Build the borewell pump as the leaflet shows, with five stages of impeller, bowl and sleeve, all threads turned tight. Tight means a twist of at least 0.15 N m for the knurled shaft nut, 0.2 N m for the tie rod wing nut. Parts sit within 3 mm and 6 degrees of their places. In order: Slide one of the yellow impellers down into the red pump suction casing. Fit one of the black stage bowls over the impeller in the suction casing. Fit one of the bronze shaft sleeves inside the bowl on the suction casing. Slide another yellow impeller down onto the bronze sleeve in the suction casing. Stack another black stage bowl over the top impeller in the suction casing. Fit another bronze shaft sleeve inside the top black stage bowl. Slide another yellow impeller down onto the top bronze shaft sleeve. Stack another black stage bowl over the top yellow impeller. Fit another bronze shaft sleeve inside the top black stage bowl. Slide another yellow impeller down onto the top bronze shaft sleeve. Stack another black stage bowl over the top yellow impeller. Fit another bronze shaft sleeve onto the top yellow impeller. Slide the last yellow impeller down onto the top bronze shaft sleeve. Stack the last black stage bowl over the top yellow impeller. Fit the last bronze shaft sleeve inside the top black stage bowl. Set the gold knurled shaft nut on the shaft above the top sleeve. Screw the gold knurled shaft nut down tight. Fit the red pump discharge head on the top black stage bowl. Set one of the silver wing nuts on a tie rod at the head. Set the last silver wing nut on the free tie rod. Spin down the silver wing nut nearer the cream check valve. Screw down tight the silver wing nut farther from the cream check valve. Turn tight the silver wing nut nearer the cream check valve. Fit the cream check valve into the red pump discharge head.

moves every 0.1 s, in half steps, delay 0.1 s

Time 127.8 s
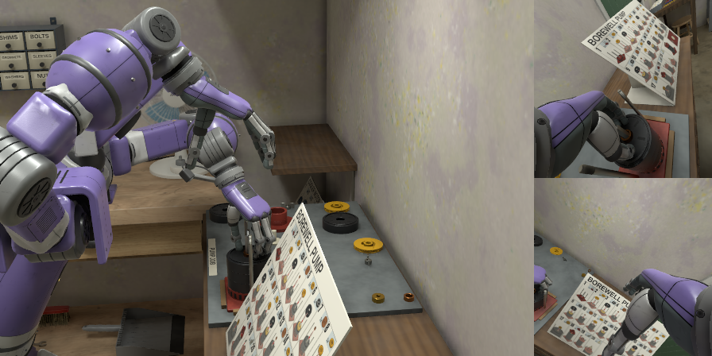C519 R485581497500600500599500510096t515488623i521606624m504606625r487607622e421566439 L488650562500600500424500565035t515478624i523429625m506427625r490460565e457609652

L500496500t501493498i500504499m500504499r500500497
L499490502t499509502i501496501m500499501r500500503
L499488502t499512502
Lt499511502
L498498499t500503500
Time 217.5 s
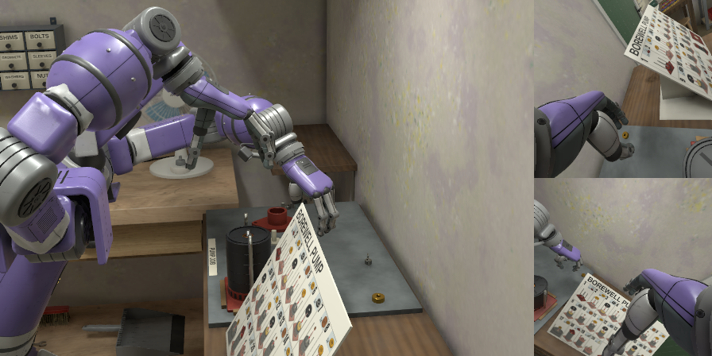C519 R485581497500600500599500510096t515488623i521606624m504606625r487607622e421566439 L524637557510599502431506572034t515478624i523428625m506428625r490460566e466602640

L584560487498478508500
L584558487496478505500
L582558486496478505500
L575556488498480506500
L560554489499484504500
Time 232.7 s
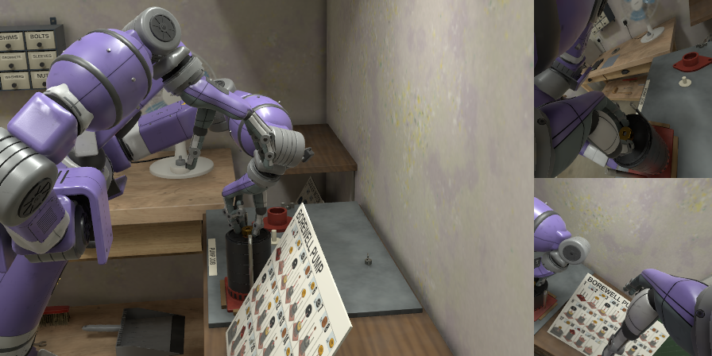C519 R485581497500600500599500510096t515488623i521606624m504606625r487607622e421566439 L488638562500600500576500435026t516474625i524432625m506433625r490458556e474585607

L500500500500478500500t500501500m500499500r500501502e497492503
L500500500500450500500i500499500r500501505
L500500500500424500500r500502506
L500500500500404500500m500499500r500501506e492500546
L501500503500396500500r500500505
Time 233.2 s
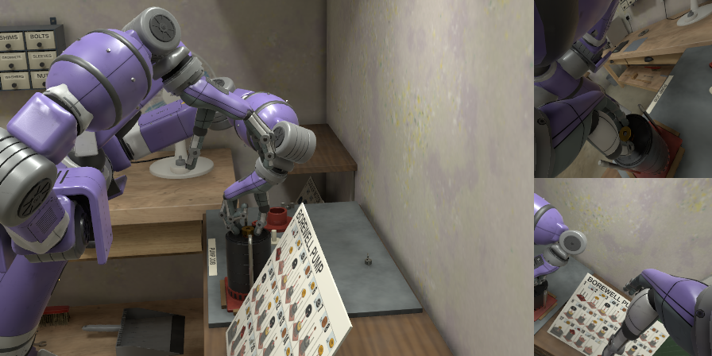C519 R485581497500600500599500510096t515488623i521606624m504606625r487607622e421566439 L488639562500600500596500473028t516475624i524432625m506432625r490460561e473585611

L499500502500392500500t499500500
L500500500499392502500r500500502e476534595
L500498500498392499500e471542598
L499500502498392499500
L499500502500392500500e445490583
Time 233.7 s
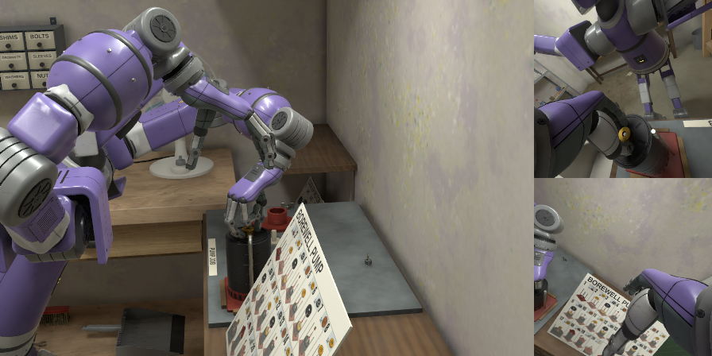C519 R485581497500600500599500510096t515488623i521606624m504606625r487607622e421566439 L488639562500600500574500568028t515475624i524432625m506431625r490460566e467589632

L500498500500392500500e442484572
L500500500498390499500
L500500500499398497500
L498498499499404497500e440428517
L498498499498416499500
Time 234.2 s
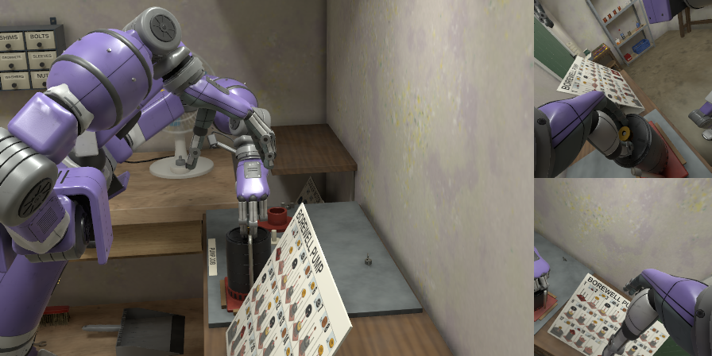C519 R485581497500600500599500510096t515488623i521606624m504606625r487607622e421566439 L488639562500600500484500599028t515475624i524432625m506431625r490460566e452583649

L498498499500424500500
L498500499500430500500e479452481
L498500499500432500500e497484489
L502500501500426500500e515500486
L503500499500418500500e531506476
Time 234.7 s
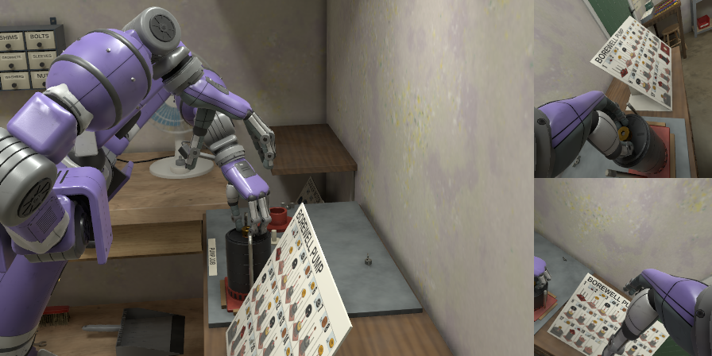C519 R485581497500600500599500510096t515488623i521606624m504606625r487607622e421566439 L488639562499600500425499566028t515475624i524432625m506431625r490460566e444568646

L501500498500412500500e549516463
L501500498500400500500e567524446
L503500499501392498500e582536425
L501500498500390500500e574528410
L498500499500392500500t500495500i500504500m500505500
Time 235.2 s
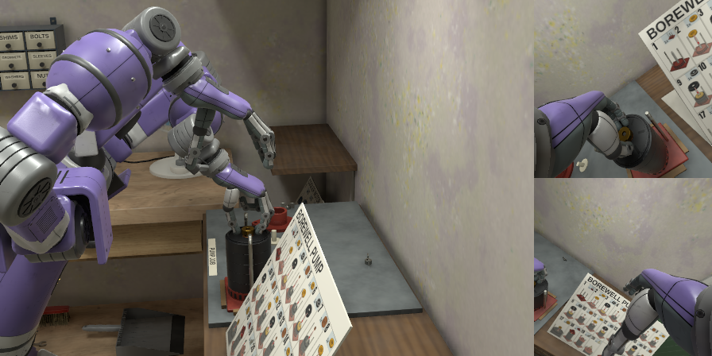C519 R485581497500600500599500510096t515488623i521606624m504606625r487607622e421566439 L488638562500600500402500482028t515475624i524432625m506431625r490460566e458574634

L498500499502392501500t500490500i500510500m500510500
L498500499502402501500t501494499i500502500m500502500
L500502500501418503500t502486496i499504499m500504498r500500498
Lt504478491i498508496m499509495r500500497
L500502500500516500500t504477491i498511496m499510495e496496507
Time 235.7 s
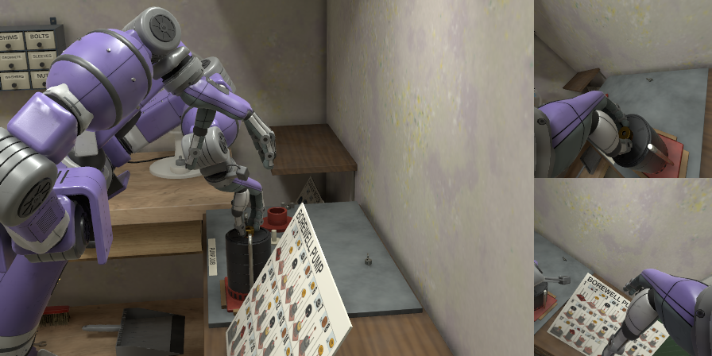C519 R485581497500600500599500510096t515488623i521606624m504606625r487607622e421566439 L488638562500600500449500414019t514470624i524435625m506435625r490460565e468574613

L499500502500562500500t504476491i499512496m500512495r500500497
L499500502500592500500t503477492m500511496r500500497
L502500501500604500500e476514591
L500500500500610500500t501477492i498511497r500499497
L500500500500608500500e463538606
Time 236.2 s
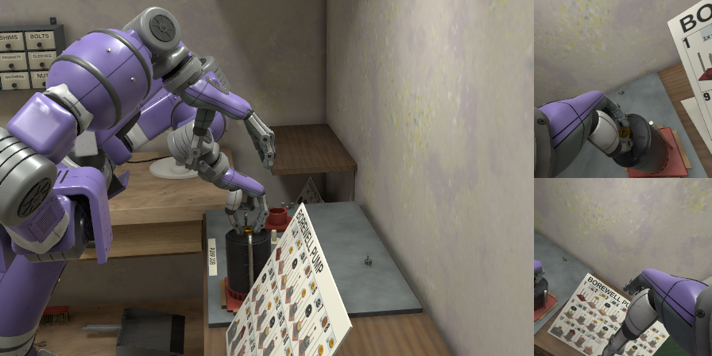C519 R485581497500600500599500510096t515488623i521606624m504606625r487607622e421566439 L488638562500600500406500466017t516469624i524437625m506437624r490460560e464575625

L500500500499608502500
L500500500500604500500r500499498e457552591
L500500500498604499500
L501500498498602499500
L501500498500596500500r500499498e483538533
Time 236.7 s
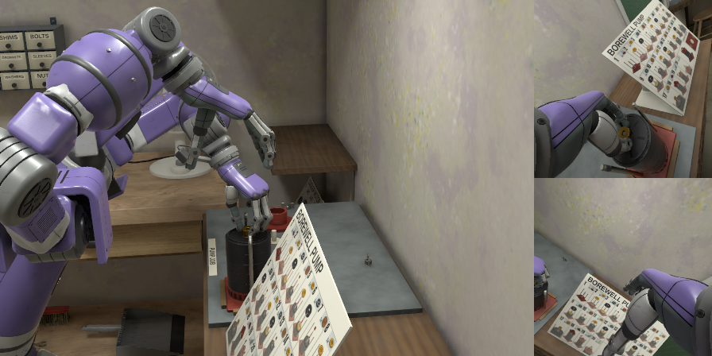C519 R485581497500600500599500510096t515488623i521606624m504606625r487607622e421566439 L488638562500600500420500560017t515469624i524437625m505436624r490458557e454588650

L501500498500598500500
L501500498500600500500e522558496
L501500498500600500500
L501502498500606500500
L499500497500610500500
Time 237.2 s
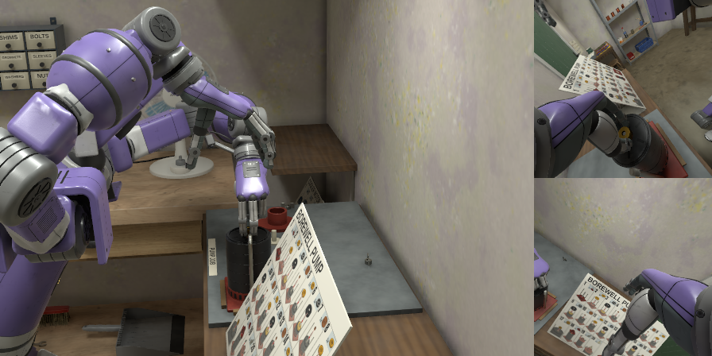C519 R485581497500600500599500510096t515488623i521606624m504606625r487607622e421566439 L488638562500600500498500600017t515469624i524437625m505437624r490457555e456601652

L499500497499612502500
L499500497502612501500e557514417
L497500497503610499500e550492413
L497500497503612499500e546484406
L497500497502610501500e534468412
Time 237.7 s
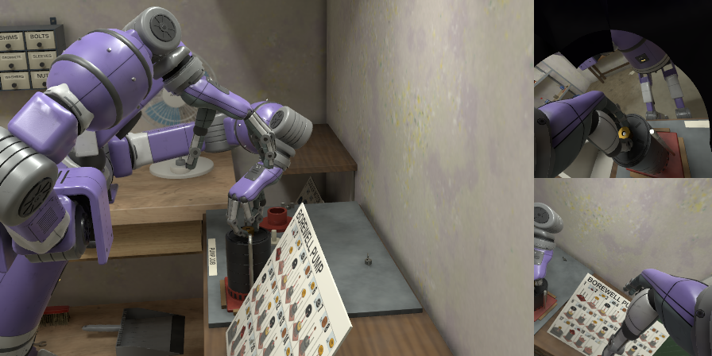C519 R485581497500600500599500510096t515488623i521606624m504606625r487607622e421566439 L488638562500600499584500554017t515470624i524437625m505437624r490457555e470606634

L497500497502610501500e524442417
L497500497503612499500t500476491m500509496e511422419
L496498499503610499500t500480493i498509497m500507497e500418427
L496498499504594499500t500492498i499503499m500503499e491428441
L496498499504576499500t500501500i500499500m500499500e490442453
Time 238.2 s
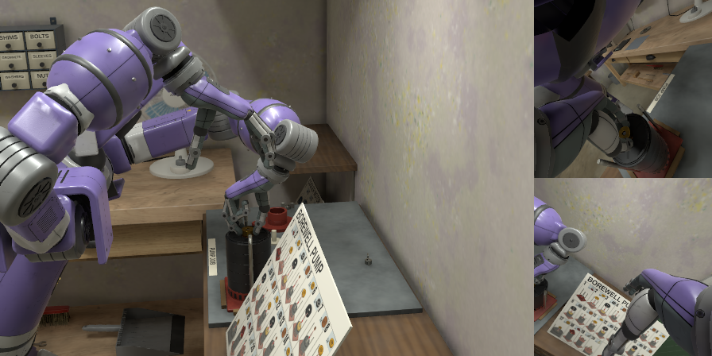C519 R485581497500600500599500510096t515488623i521606624m504606625r487607622e421566439 L488639562499600498591500459018t516470624i524437625m506437624r490457555e475592613

L498498499503546499500i500499500m500499500
Lt498501500i500499500m500498500
L499500502t499502500i500499500m500497500
Lt499503500i500498500m500497500
L499500502503498499500
